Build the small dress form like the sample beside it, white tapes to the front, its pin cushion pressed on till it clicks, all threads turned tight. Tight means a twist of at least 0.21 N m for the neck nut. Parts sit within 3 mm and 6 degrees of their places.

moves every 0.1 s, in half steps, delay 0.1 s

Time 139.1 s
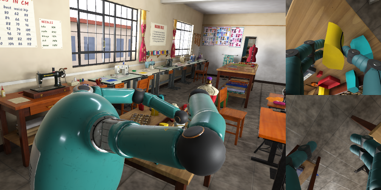C515 R543597411500600500486500599062t500460645i512539646m488539646e523544340 L547644503498598521401500488029t500523645i512479646m488476646e492575537

hold
hold
R496506519500490500500 L505480507500504500500
R492516542499480502500 L506458517500508500500
R488526569496466502500 L492438534500512500500
R482536591495454501500 L471428548500520500500e468450560
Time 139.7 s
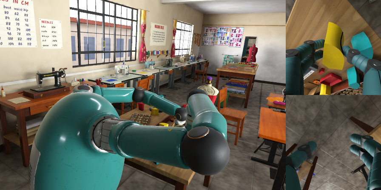C515 R542599416500600500479500598062t500460645i512539646m488539646e528545343 L548640504498598521400500491029t500523645i512479646m488476646e491572538

R478540607495446501500 L441430556500548500500e445448588
R477542613495444501500 L413444559500574500500e422456605
R475544617495442501500 L396452561500582500500e402464607
R475544617495442501500 L392456560500578500500e389468598
R476546615493442501500 L390462559502574501500e380472586
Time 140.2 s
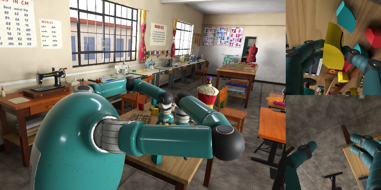C515 R537610444499600494435504576062t500460645i512539646m488539646e552557374 L531623519509598519408501540029t500523645i512479646m488476646e474560561

R476546615494442499500 L391464558501570503500e371474574
R476544615495442497500 L390464559501570503500e356474563
R475544612495442497500 L390462559499570502500e343472546
R474546614495442497500 L390462559499570502500
R475544617497442498500 L392460560502570501500
